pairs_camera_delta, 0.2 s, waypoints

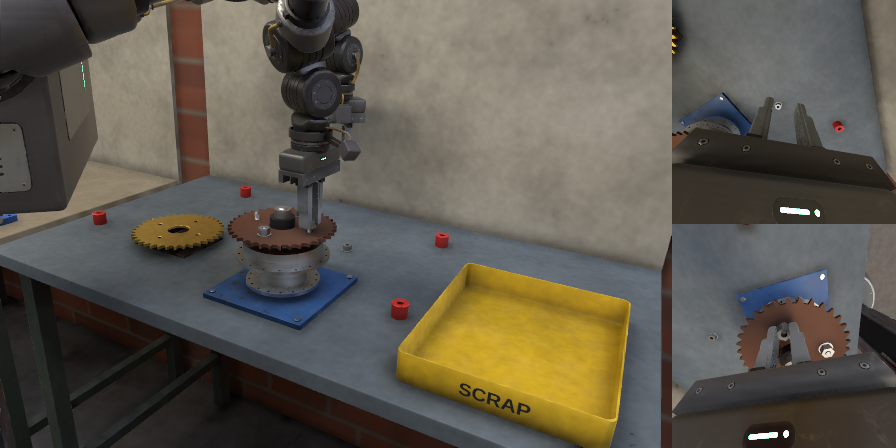R -43 -9 910, -3 93 36, -51 30 -80, 16. L -1 -147 1169, -4 93 36, 95 -8 30, 30. Base. Camera 471, 3 -93 -36

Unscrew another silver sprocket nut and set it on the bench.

R: position x=+0 y=-15 z=-6 grip=-16 | L: position x=-4 y=+5 z=-12 rotation rx=+0.0 ry=-0.1 rz=-0.5 | base forward=+1 left=+0 turn_left=+0.0
